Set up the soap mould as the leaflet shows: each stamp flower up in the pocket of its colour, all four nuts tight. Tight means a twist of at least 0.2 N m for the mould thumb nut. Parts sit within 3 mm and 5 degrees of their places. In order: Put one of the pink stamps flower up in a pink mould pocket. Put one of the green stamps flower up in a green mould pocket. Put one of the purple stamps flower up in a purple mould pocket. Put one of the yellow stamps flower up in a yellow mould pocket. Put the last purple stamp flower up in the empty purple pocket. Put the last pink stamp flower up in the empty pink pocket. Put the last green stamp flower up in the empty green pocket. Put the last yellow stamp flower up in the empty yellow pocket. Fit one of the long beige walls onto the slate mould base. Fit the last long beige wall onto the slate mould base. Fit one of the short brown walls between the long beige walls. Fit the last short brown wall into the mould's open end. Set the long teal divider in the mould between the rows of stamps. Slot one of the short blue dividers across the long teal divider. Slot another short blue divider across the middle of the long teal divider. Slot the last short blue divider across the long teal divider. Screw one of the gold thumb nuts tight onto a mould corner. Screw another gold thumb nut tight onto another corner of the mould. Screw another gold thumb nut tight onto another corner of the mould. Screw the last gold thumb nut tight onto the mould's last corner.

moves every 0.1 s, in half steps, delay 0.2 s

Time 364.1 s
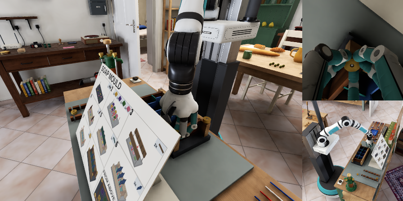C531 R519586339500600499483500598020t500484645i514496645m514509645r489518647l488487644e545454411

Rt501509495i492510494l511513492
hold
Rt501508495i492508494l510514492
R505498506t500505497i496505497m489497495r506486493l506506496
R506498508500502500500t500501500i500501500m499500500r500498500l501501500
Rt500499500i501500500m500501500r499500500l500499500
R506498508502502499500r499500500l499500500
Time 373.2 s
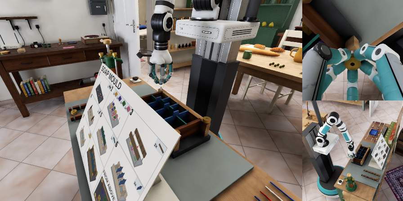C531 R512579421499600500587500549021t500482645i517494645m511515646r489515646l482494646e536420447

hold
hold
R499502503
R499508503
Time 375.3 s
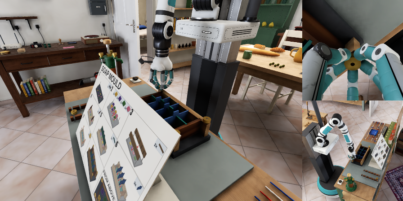C531 R513585421500600500599500511021t500482645i517494645m512515646r490515646l483495646e532425443

R501498502500604500500
R501498502500604500500l515506491
R501498502500604500500
R501498502500602500500
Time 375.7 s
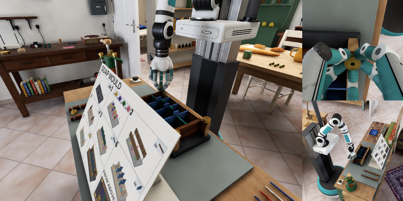C531 R513585421500600500578500438021t500482645i517494645m512515646r490515646l483495646e532425443

R501498502500602500500
R501498502500604500500m487487490r508486491
R501498502500604500500
R501498502500602500500
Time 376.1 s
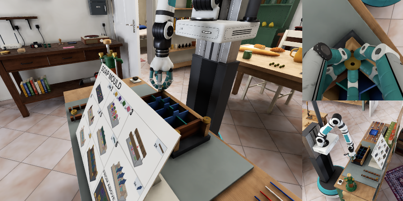C531 R513585421500600500521500402021t500482645i517494645m512515646r490515646l483494646e532425443

R501498502500602500500
R499498503500604500500
R499498503498604501500
R501498502498604501500
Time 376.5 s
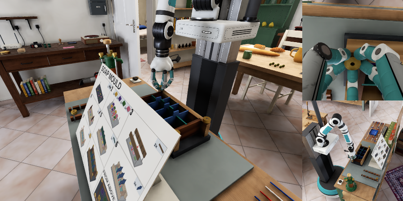C531 R513585421500600500438500421021t500482645i517494645m511515646r490514646l483494646e532425443

R501498502500604500500
R501498502499604498500
R501498502500602500500
R501498502500602500500i486504493m488486490
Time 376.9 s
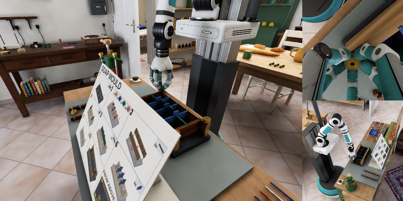C531 R513585421500600500402500478021t500482645i517494645m511515646r489514646l483494646e532425443

R501498502498604501500
R499498503498604501500
R501498502500602500500
R501498502500602500500
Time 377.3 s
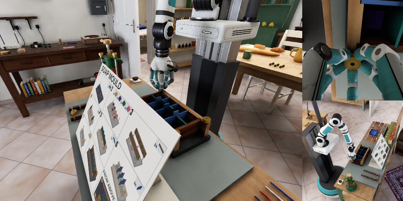C531 R513585421500600500416500554021t500482645i517494646m511515646r489514646l483494646e532425443

R501498502500604500500
R501498502500604500500
R501498502500604500500
R501498502498602501500
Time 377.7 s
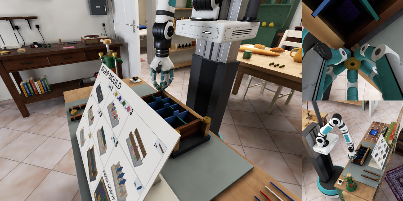C531 R513585421500600500487500599021t500482645i517494646m511515646r489514646l483494646e532425443

R501498502498582501500
R501498502500544500500
hold
hold
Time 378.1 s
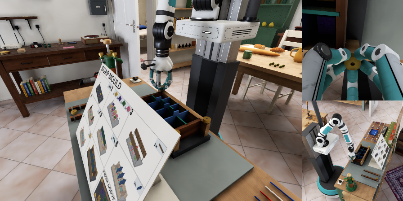C531 R513585421500600500542500591021t500482645i517494646m511515646r489514646l483494646e532425443

R501498502500496500500t500509495i489503494m491488492r507489493l512505493
R501496502500494500500t500504499i496501498m496495498r503496498l505502498
R501496502500484500500t500499500i500499500m500501500r500501500l499500500
R501494502500468500500
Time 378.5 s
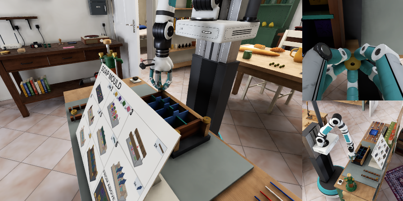C531 R513585421500600500542500591021t500482646i517494646m511515646r489515646l482494646e532425443

R501496502500438500500t500499499i500499499m500500499r500500499
R501498502498412501500i501499499m501500499r500500499l500500499
R500498504499400498500t500497500i502499499m502502499r499502499l498500499
R500498504500398500500i502499500l497499500
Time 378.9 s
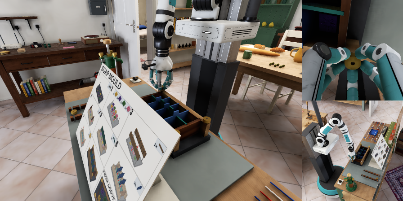C531 R513585421499600500500500600025t500480645i519494646m512517646r487516646l481493646e532425443

R501498502500398500500r499502499
R501498502500396500500t500499500i502499500r499502500
R501498502500396500500t500498501i502499501m501501501r499502501l498500501
R502498504500398500500i502500501m501501501
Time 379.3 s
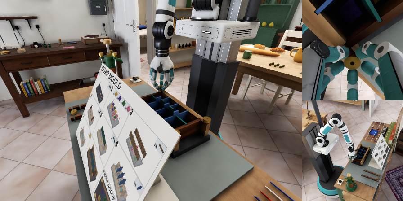C531 R513585421500600500437500578029t500478646i521493646m514519646r487518645l479492646e532424443

R502498504500398500500t500498501i502500501r499501501
R499498503500398500500
R499500503500398500500m500501500l499500500
R501500502500396500500
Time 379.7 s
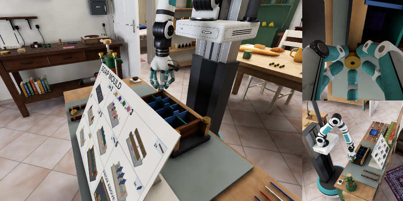C531 R512585421500600500400500501033t500476647i523492647m514519646r486520646l477493646e532424443

R501498502500396500500
R501498502500398500500
R502498504500398500500
R502498504500398500500
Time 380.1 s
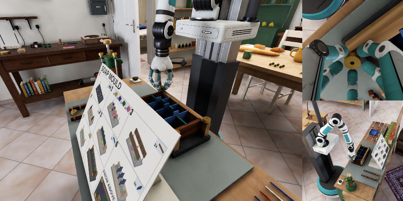C531 R512585421500600500428500430033t500475647i523492647m514520646r486520646l476492646e532424443

R501498502500398500500
R501498502500398500500
R501498502500396500500
R499498503500396500500
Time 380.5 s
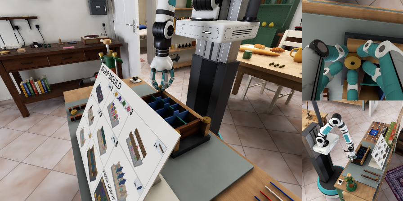C531 R513585421500600500488500401033t500475647i523492647m514520646r486520646l476492646e532424443

R499498503500398500500
R501500502500398500500
R501500502500398500500
R501498502498398501500
